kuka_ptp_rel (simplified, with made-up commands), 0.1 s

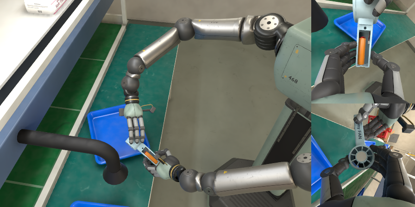R joints 60 64 -72 76 -42 33 36, 640 -328 201, 38 72 -57, 13 57 81, 48, tips 0 -36 143, 23 23 146, 0 29 146, -23 27 146. L joints 80 -4 -131 54 12 24 -160, 611 -242 142, 5 -86 -51, -93 -22 28, 27, tips 0 23 144, 23 -22 147, 0 -21 147, -23 -21 147. Torso joints 780. Camera 940 222 1081, -40 -55 -73, -81 58 1

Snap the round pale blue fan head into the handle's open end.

R: GRIP(33.3)
L: SET_index({index_x 0.0, index_y -2.2, index_z 0.1})
L: SET_middle({middle_x 0.0, middle_y -2.2, middle_z 0.1})
L: SET_ring({ring_x 0.0, ring_y -2.1, ring_z 0.1})
